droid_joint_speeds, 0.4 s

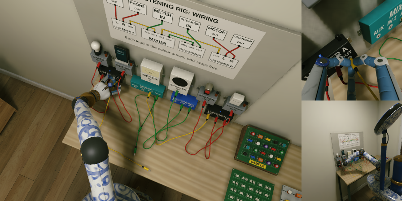R joints -30 44 16 88 86 -55 87, 668 279 111, 84 -24 -49, -55 -42 -72, 8, tips 0 -11 132, 11 5 133, -11 5 133. Torso joints 461. Base. Camera 199 -93 1282, 35 13 -93, 38 -92 1

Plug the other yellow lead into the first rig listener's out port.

[0.01, -0.01, 0.00, 0.01, 0.00, 0.01, 0.00, 1.00, 0.000, 0.000, 0.000, -0.002, 0.002, 0.000, 0.000, 0.000, 0.000, 0.000, 0.000, 0.000, 0.000]
